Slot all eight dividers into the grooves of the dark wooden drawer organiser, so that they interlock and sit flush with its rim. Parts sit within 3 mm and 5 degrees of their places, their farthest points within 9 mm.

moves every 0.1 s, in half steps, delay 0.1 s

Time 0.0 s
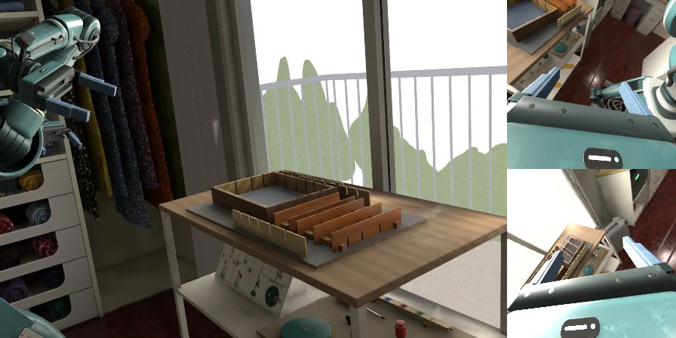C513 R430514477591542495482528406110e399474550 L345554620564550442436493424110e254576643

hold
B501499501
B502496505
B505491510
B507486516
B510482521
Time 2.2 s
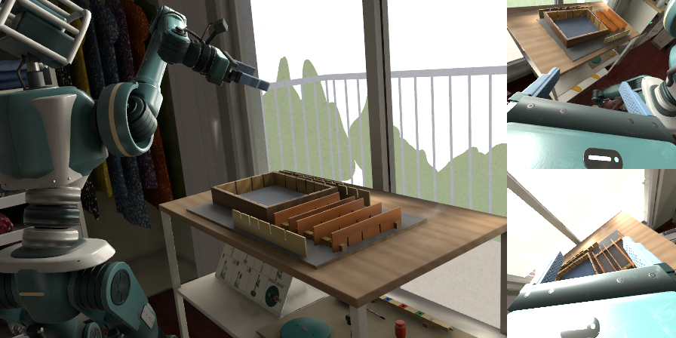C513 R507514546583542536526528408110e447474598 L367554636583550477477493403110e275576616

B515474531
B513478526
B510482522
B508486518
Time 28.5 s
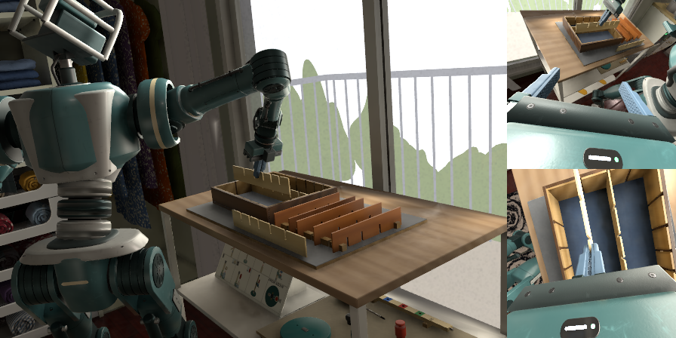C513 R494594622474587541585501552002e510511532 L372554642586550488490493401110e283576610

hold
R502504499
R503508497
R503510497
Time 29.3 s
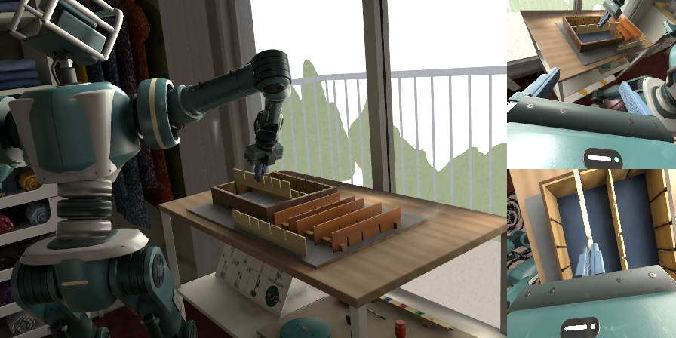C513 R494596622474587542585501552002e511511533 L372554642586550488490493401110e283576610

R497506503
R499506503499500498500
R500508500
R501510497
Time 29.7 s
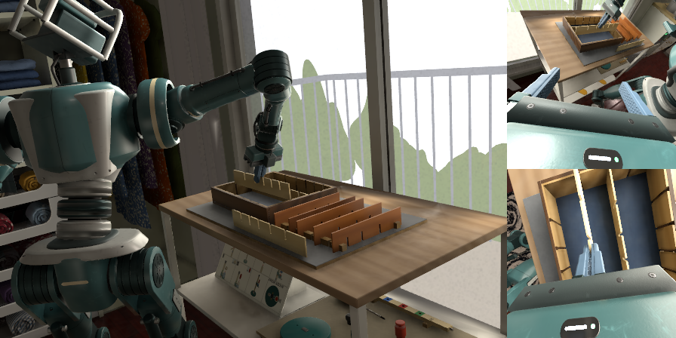C513 R494598622474587542585500552002e511511534 L372554642586550488490493401110e283576610

R503512497500500500500
R503510497
hold
hold
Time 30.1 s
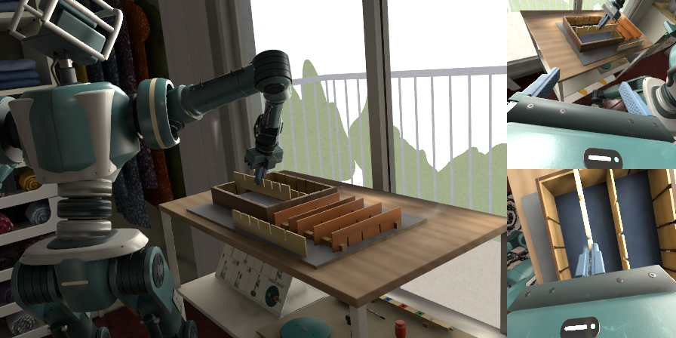C513 R494599622474587542585500552002e512512534 L372554642586550488490493401110e283576610

R502508499
R502512499
R502520499
R501526497
R502532499
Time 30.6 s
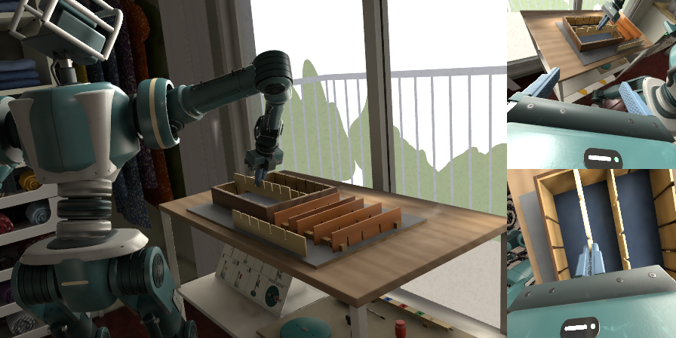C513 R494601622474587542585500552002e512512535 L372554642586550488490493401110e283576610

R502534499
R501534497
R501532497
R501528497
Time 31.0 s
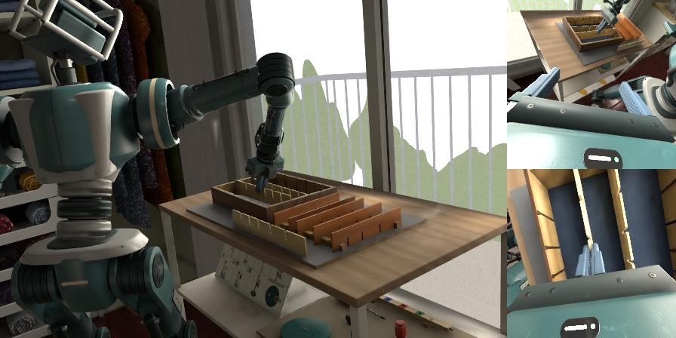C513 R494607622474587542585500552002e514514539 L372554642586550488490493401110e283576610

R501524497
R501522497
hold
hold
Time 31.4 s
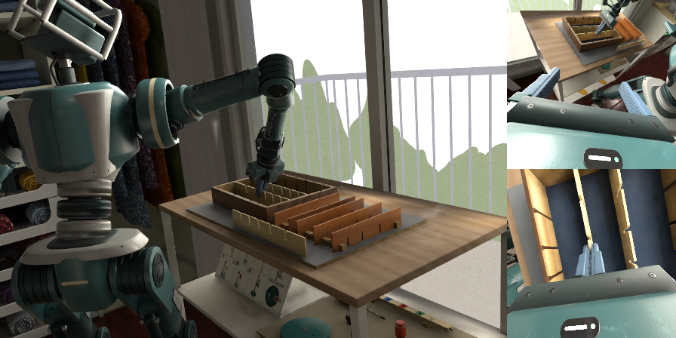C513 R494609622474586544585499552002e514514539 L371554642586550488490494401110e283576610

R501512497
R501504497496500502513
R501502497
R503500501
R500498500499500498500
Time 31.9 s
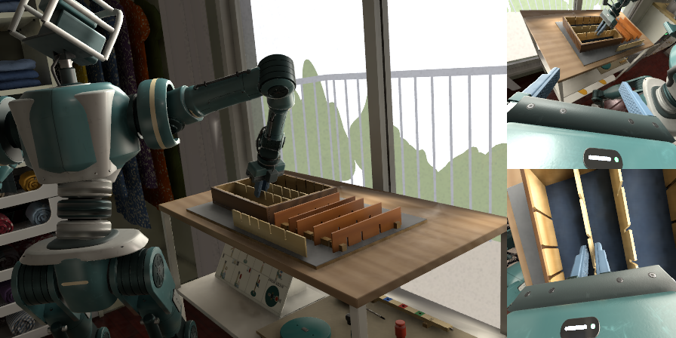C513 R494609622473586542585501552015e514515539 L372554642586550488490493401110e283576610

R500496500
R500480500e494498483
R502458499
R500436500
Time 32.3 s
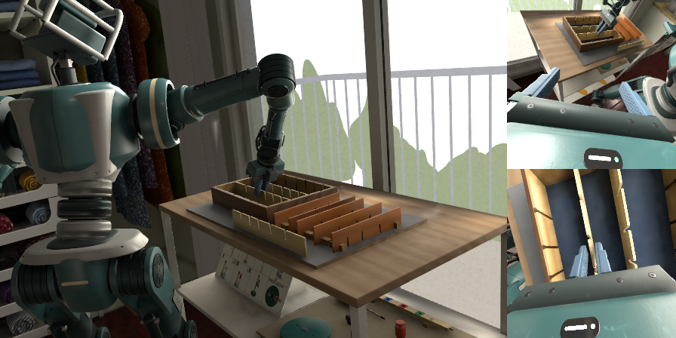C513 R494608622474587542585501552015e514514538 L372554642586550488490493401110e283576610

R500420500501502502500
R504408489502514505500
R512400479504526509500
R527402472506540513500e445478422
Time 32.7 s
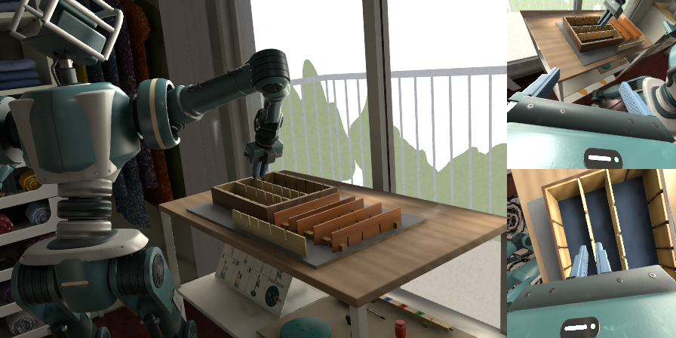C513 R495592621474586544587501549015e509510529 L372554642586550488490493401110e283576610

R545406473509548516500
R565418479512550517500
R582428487513548514500
R592436493512544512500
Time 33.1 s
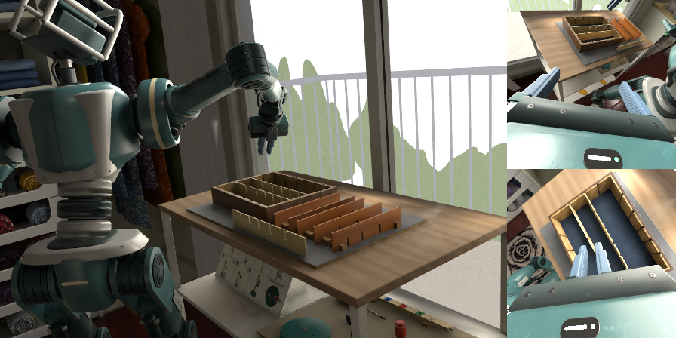C513 R504572616482581556598509519015e497506514 L372554642586550488490493401110e283576610

R598438497513542509500
R599440496514542507500
R600440494516544506500
R596438489517548503500
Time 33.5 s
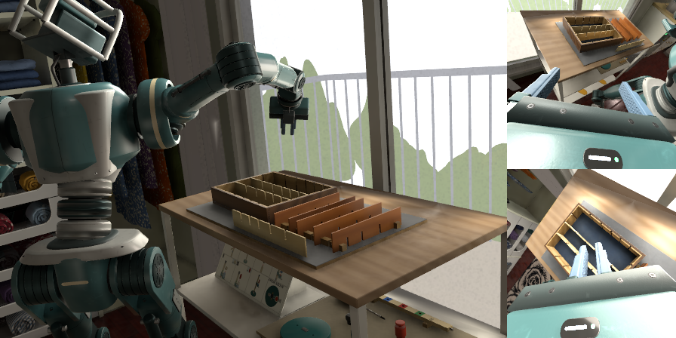C513 R524559615495574567598516490015e494505511 L372554642586550488490493401110e283576610

R588434480519550502500
R564434471518548501500e466482478
R536442464515544500500e470534459
R519448460514540498500e483596448
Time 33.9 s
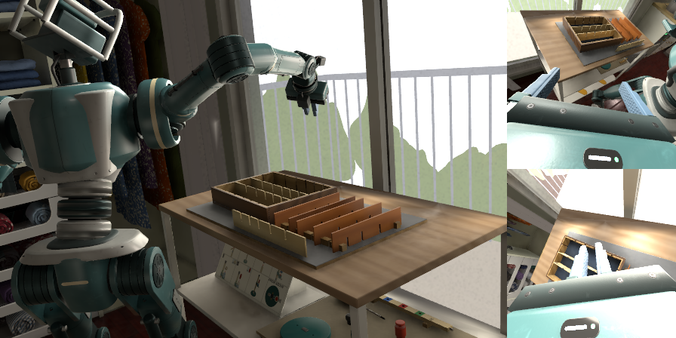C513 R541545611517566573589522459015e489502508 L372554642586550488490493401110e283576610

R504454456514536496500e492642453
R494458452511534495500e498652472
R484458450509534496500e501638493
R474454444511536495500e502628510
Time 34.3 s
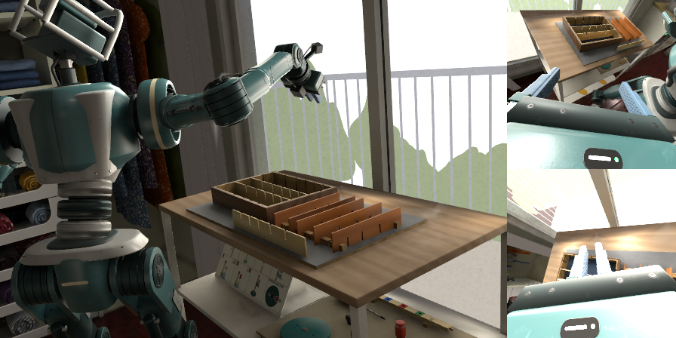C513 R543535602538558572576525440015e486526499 L372554642586550488490493401110e283576610

R462454436510536493500e499612516
R458456438508534494500e499580516
R461464448506528495500e504552518
R467474460505520496500e509538520
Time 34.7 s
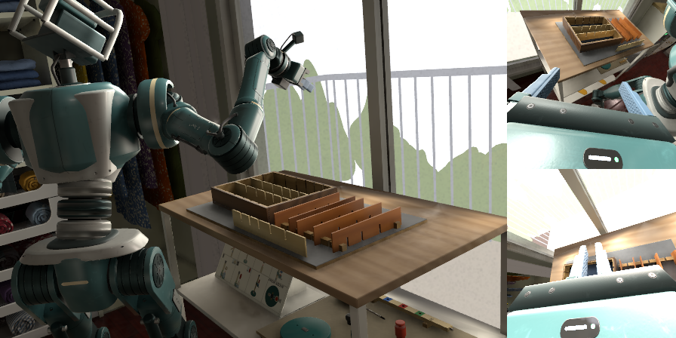C513 R536525589558550564560527425015e486549502 L372554642586550488490493401110e283576610

R474484472501512497500e514528520
R484492485499506498500e511514515
hold
hold
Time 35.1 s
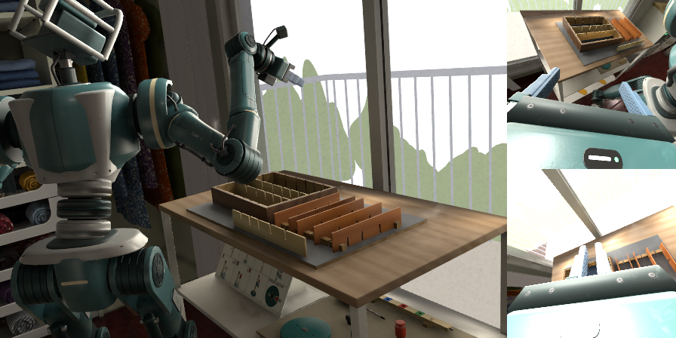C513 R531521582566547559552528419015e488556505 L372554642586550488490493401110e283576610

hold
B499499498
B495495488
B488488472
